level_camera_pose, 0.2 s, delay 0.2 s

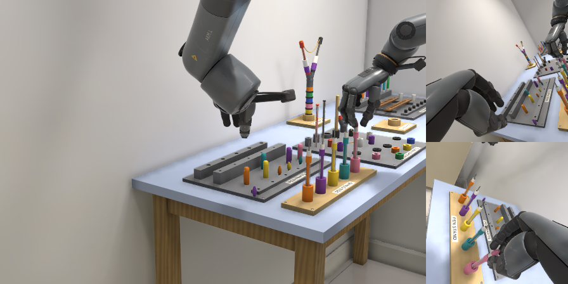R 354 356 1400, -5 100 1, -98 -5 -22, 10, tips 17 34 123, 25 61 124, 6 60 124, -13 41 63. L 55 284 1093, 10 86 50, 8 50 -86, 14, tips 17 -32 124, 25 -62 124, 6 -62 125, -14 -63 121. Camera 491, 0 28 96, 100 1 0
R588589600495600501402495478010t500500500i500500500m500500500r500500500 L514571523510586550508550414014t500500500i500500500m500500500r500500500

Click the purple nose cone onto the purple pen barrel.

R588589600495600501402495478019t500496500i501505500m500504501r500500503 Lt500500499i500500501
